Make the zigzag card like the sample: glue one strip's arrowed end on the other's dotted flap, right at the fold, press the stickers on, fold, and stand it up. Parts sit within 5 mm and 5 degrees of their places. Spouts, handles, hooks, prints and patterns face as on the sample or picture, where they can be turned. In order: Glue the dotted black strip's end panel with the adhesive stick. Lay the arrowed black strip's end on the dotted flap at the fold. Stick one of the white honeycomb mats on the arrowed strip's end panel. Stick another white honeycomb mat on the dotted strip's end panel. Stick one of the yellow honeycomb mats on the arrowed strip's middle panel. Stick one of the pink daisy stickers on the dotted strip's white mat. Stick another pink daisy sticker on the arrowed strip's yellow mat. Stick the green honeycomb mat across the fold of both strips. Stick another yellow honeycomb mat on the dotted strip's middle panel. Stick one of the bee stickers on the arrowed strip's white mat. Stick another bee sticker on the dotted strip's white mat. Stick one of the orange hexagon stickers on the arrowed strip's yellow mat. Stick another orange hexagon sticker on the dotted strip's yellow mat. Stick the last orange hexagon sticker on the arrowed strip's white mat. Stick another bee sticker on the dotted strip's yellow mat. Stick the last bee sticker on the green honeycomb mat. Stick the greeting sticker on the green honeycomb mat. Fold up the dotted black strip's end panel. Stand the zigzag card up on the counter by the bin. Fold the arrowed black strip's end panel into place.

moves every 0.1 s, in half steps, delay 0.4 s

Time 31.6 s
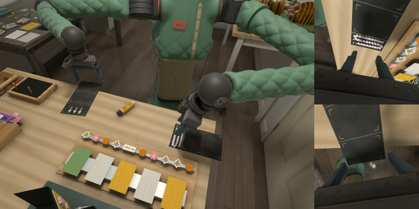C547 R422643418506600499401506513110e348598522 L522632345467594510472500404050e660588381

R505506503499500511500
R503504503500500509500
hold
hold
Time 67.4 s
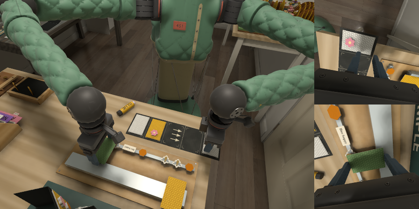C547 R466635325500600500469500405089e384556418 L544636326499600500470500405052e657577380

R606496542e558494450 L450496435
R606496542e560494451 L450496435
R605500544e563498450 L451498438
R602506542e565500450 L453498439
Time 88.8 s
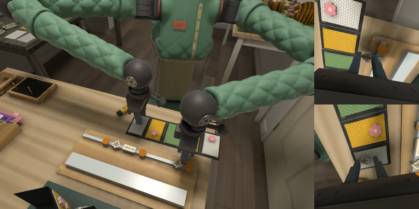C547 R488639358500600500471500404035e381555421 L529637323500600499470499405028e643576375

R511502408e555516446 L554518521
R508502425e547514455 L539524516
R507500457 L520516509
R502498486498500499500
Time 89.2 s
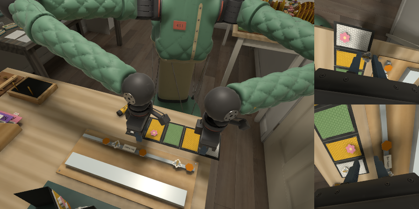C547 R491637334500600501470501405038e393554410 L546638329499600499470499404028e662578382

L501498503
hold
hold
hold
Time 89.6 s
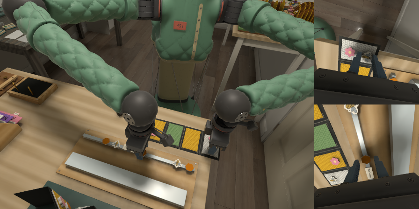C547 R492638323500600501470501405038e398555405 L552642330500600499471499404028e666579384

R503506503 L501502503
R502512505497502501500 L499506502503500499500
R502514505 L499508502
R501508503500500500500 L501508503500500500500
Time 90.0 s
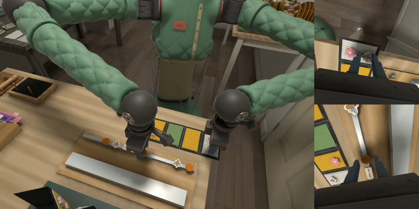C547 R492637323500600500470501405038e398555405 L552642330500600499471499404028e666579385

R503504503 L503508503
L504508502
L502508501
hold
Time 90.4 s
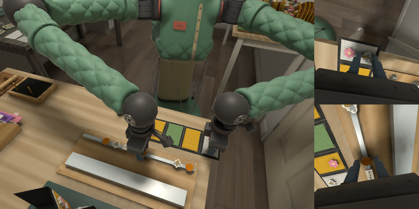C547 R492641324500600500469500405038e398556405 L551644330500600500471500404028e666580384

R500498500500500500474
hold
hold
hold
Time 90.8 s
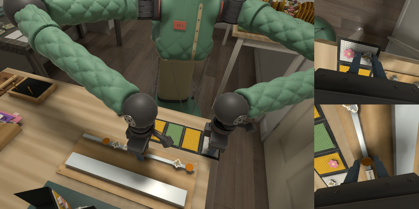C547 R492641324500600500469500405038e398557404 L551644330500600500471500404028e666581384

hold
hold
R502490501 L502502501
R504476502 L502490501
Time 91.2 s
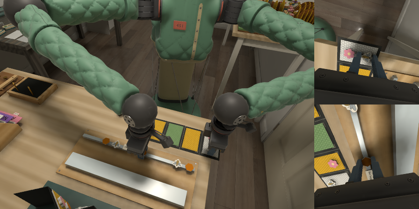C547 R492641324500600500469500405023e398557404 L551644330500600500471500404028e666581384

R504472502 L501484503
hold
hold
hold
R501498503 L502496501
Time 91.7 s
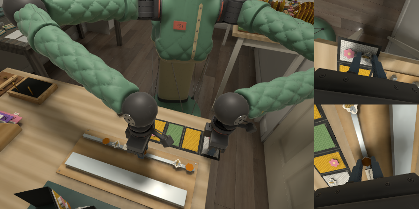C547 R492638323500600500469500405023e398555405 L551643330500600500471500404028e666580384

hold
hold
R508494521 L501502503500500500510
R516492542 L501506503500500500507
R520492553e499496502 L501496503
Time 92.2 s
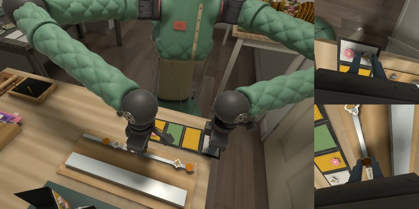C547 R492637324500600500469500405023e398555405 L551643330500600500471500404028e666580384

R522494557e503496499 L500480500
R523496559e503496499 L489466491
R525498564500498500500e500502500 L473464477500500500503
R525498564e501506498 L454472461e439492470
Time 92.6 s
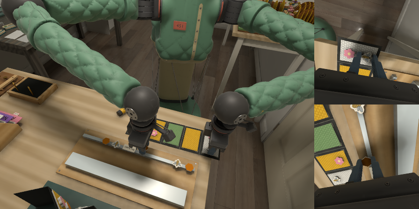C547 R494637329500600500469500405023e396554407 L551644330500600500471500404035e666580384

R523502561e502504496 L442486449500502500500e423498467
R522506558 L435494444e417502466
R520512553 L437498445
R518516543 L447500453
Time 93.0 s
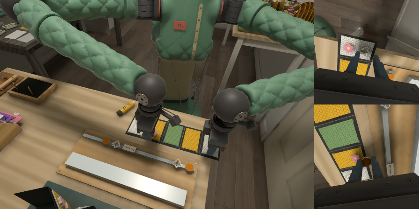C547 R499637342500600499470499405023e394553409 L548638327500600500471500404035e659578381

R517518534 L456500462
R511514520 L479502479
hold
hold
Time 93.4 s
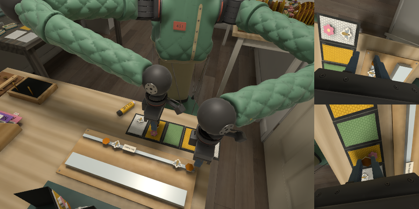C547 R503639353500600500470500405023e394553409 L534637315500600501470501405038e643577375

hold
hold
hold
R498504504 L502504505499502502500
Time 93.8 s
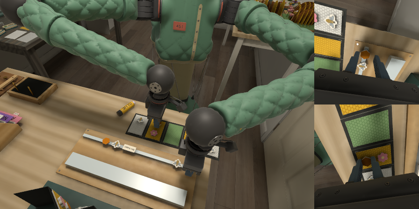C547 R504642356500600500470500405023e394554409 L530638311500600501470501405038e639578374

R498508504500498500500 L503512508
R498508504 L502514505
R501506503 L501508503
R501508503 L502504501
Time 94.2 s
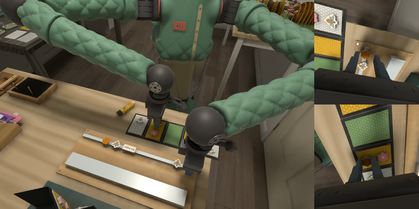C547 R504642356500600500470500405023e394554409 L529638311500600500470500405038e640578374

R501510503e509506489
hold
hold
hold
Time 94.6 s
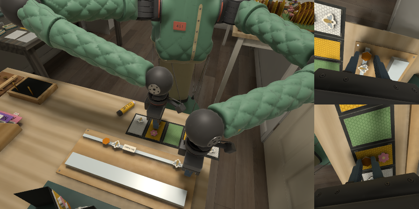C547 R504644357500600500471500404023e393555409 L529640312500600500469500405038e640580374

L501498503500500500474
hold
hold
L502496501
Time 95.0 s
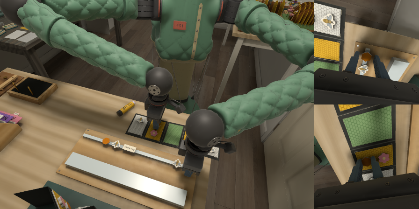C547 R504645357500600500471500404023e394554409 L530641312500600500469500405038e640580374

R501500503 L502488501
R501488503 L502476501
R501482503 L501474503
L503482503
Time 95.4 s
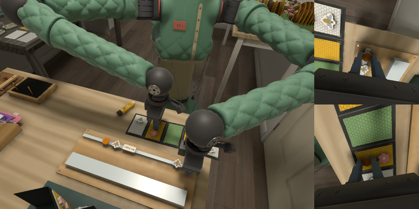C547 R504644357500600500471500404023e394554409 L529641312500600500469500405023e640580374

hold
hold
hold
R502484501
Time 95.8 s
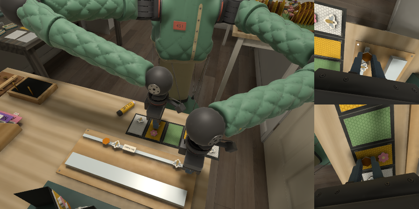C547 R504643357500600500471500404023e393554409 L529638312500600500469500405023e640578374

R502474501 L501496503
R501486503
R503508503
R502520501
